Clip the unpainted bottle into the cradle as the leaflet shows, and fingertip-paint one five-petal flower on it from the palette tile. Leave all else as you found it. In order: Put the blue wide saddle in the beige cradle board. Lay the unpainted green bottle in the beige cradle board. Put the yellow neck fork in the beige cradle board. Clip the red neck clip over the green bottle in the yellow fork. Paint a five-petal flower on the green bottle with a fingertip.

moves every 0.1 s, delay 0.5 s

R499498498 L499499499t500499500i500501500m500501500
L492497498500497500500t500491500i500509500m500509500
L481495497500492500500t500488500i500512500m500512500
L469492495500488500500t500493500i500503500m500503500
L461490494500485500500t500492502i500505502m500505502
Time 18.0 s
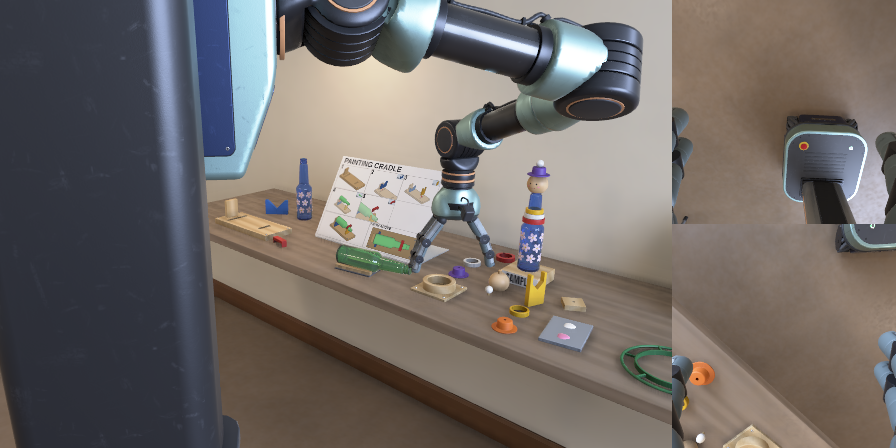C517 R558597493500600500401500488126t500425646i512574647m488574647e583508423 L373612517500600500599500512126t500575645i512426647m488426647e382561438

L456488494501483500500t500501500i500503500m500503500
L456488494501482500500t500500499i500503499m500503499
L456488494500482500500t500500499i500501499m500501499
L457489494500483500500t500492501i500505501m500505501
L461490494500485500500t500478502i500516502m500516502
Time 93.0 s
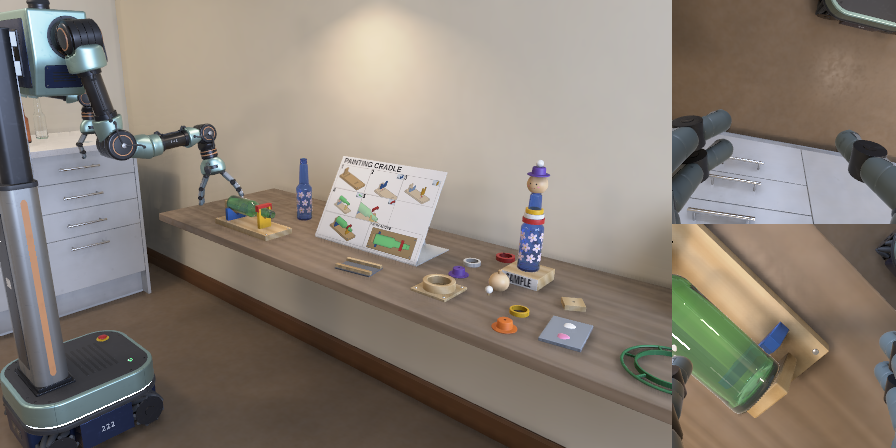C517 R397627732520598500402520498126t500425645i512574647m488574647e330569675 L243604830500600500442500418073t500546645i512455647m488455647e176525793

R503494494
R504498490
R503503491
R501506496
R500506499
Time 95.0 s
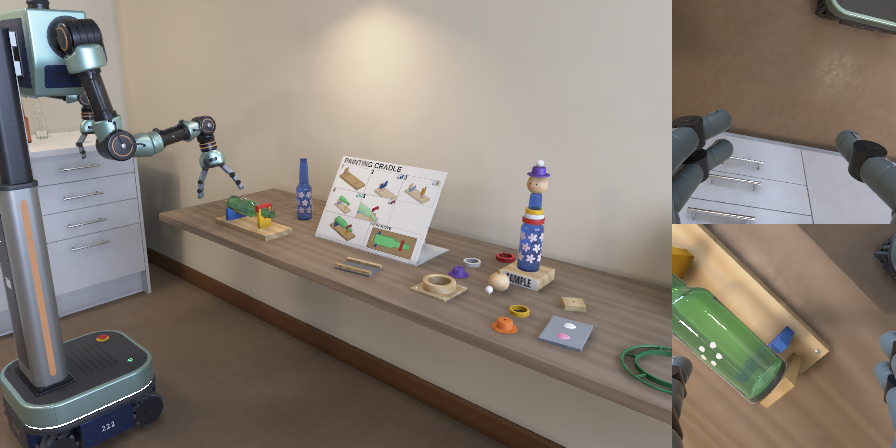C517 R398619729520598500402520498126t500425645i512574647m488574647e332570672 L243604830500600500442500418073t500546645i512455647m488455647e176525793

R478480476
R482484481
R487487485
R493493492
hold
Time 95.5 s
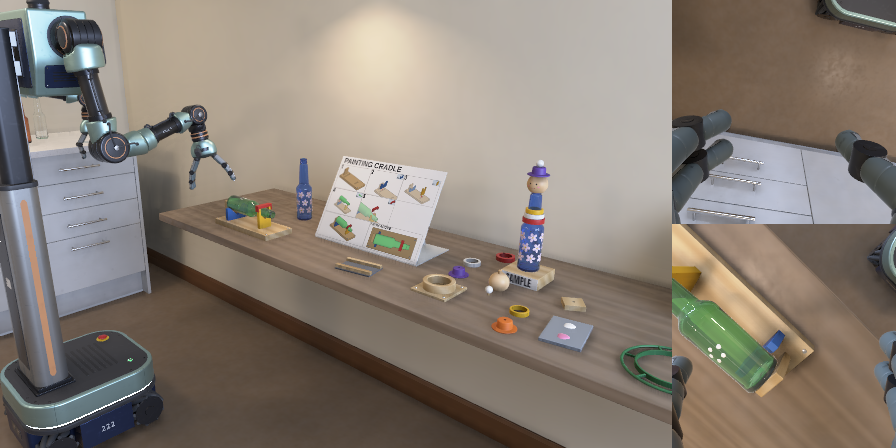C517 R389606720520598501402520498126t500425645i512574647m488574647e327571664 L243604830500600500442500418073t500546645i512455647m488455647e176525793

hold
hold
hold
R500499498
hold
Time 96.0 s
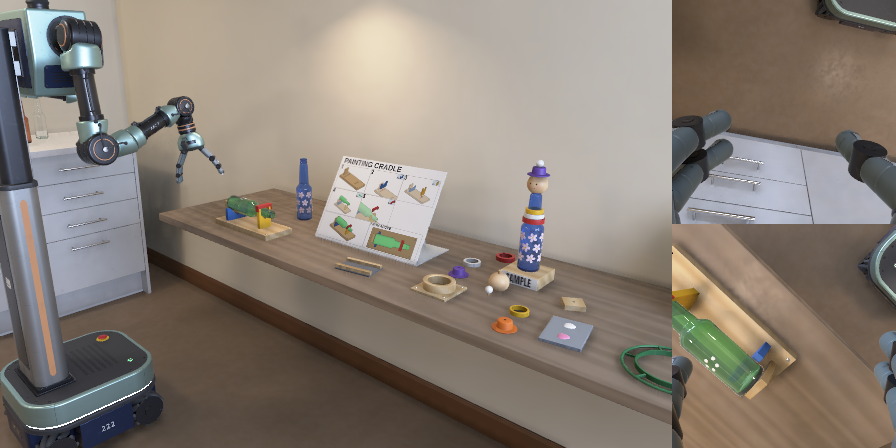C517 R384602715520598500402520498126t500425645i512574647m488574647e323571659 L243604830500600500442500418073t500546645i512455647m488455647e176525793

hold
hold
hold
hold
hold
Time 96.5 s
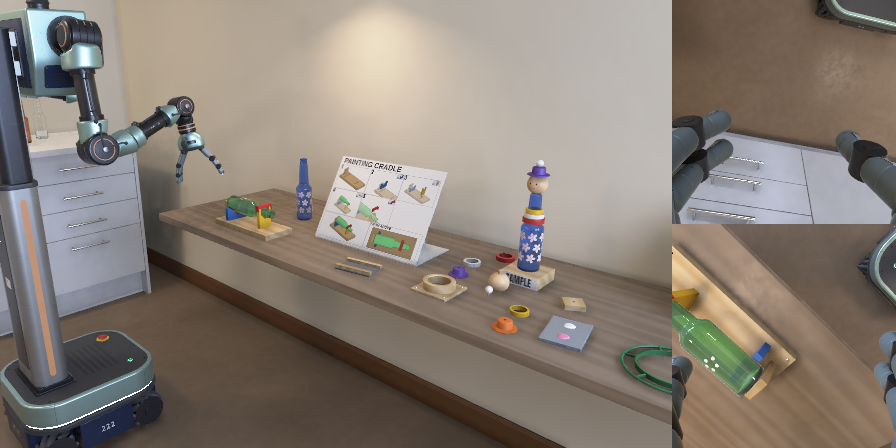C517 R384602715520598500402520498126t500425645i512574647m488574647e323571658 L243604830500600500442500418073t500546645i512455647m488455647e176525793

hold
hold
hold
hold
hold
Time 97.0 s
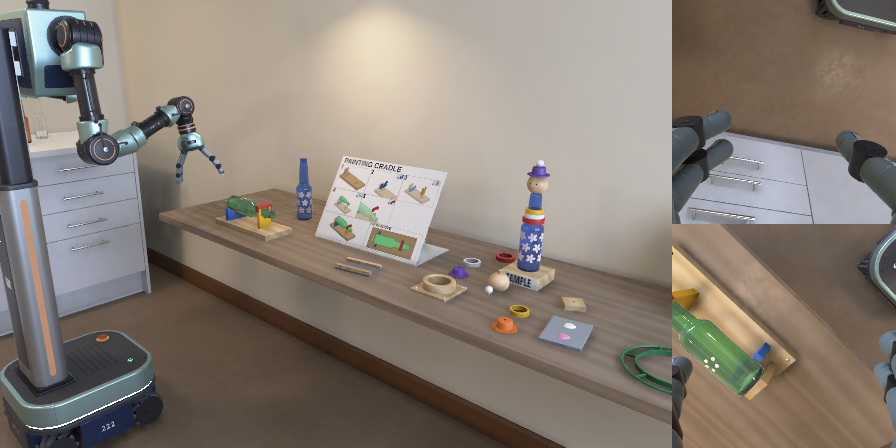C517 R385602715520598500402520498126t500425645i512574647m488574647e323571658 L243604830500600500442500418073t500546645i512455647m488455647e176525793

hold
hold
hold
